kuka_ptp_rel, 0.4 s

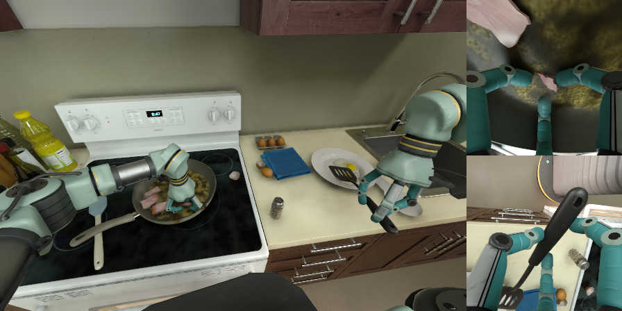R joints 49 95 -38 121 -111 131 104, 249 -432 270, -24 21 -95, 50 86 7, 44, tips 0 -8 145, 33 24 147, -32 24 148. L joints 78 14 -95 80 -129 96 26, 533 37 65, 1 0 -100, 98 -20 1, 33, tips 0 25 133, 21 -12 132, -21 -12 132. Torso joints 462. Base. Head -15 40. Camera 105 -26 648, 74 -20 -64, -27 -96 0

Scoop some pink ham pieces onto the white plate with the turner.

R: PTP_REL {A1 25.83, A2 -21.00, A3 -23.67, A4 -1.65, A5 -16.94, A6 14.05, A7 -18.10}
R: GRIP(28.7)
L: PTP_REL {A1 -0.02, A2 0.21, A3 0.00, A4 0.58, A5 -0.18, A6 0.00, A7 0.38}
L: GRIP(33.6)
